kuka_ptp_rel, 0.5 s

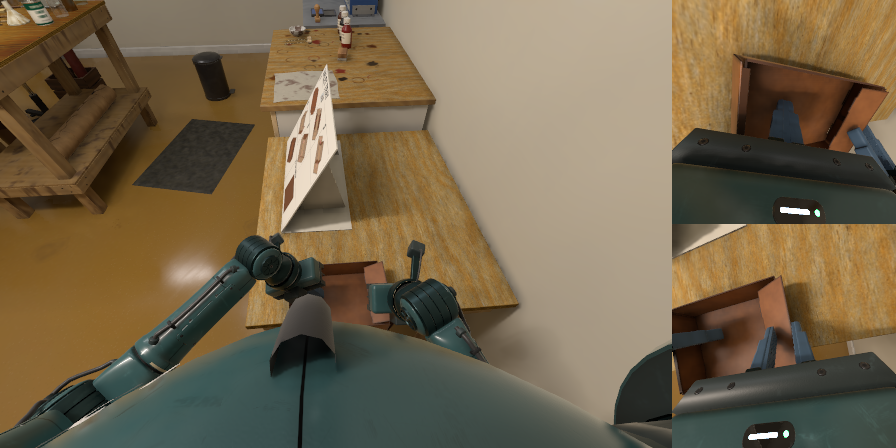R joints -14 10 -24 125 -6 -77 28, 366 -130 56, 54 8 -84, 0 -100 -10, 22. L joints 19 17 -45 97 41 -76 45, 393 11 16, 9 -44 -89, 0 -90 44, 0. Torso joints 462. Base. Head -5 50. Camera 101 -5 606, 64 -5 -77, -8 -100 0

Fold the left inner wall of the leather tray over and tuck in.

R: PTP_REL {A1 0.10, A2 -0.63, A3 -2.25, A4 -0.54, A5 -4.57, A6 -0.66, A7 0.96}
R: GRIP(0.0)
L: PTP_REL {A1 10.58, A2 -6.55, A3 -3.45, A4 -2.40, A5 4.79, A6 -9.12, A7 -6.24}
